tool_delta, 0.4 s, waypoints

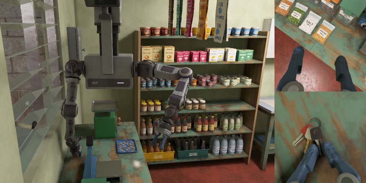R -430 912 1517, 3 85 53, 100 0 -5, 7. L 105 592 1079, -43 81 -40, -51 15 84, 56. Base. Camera 927, 0 27 96, 100 0 0

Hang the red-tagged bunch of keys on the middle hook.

R504500494500500500494 L500500500 B500500500
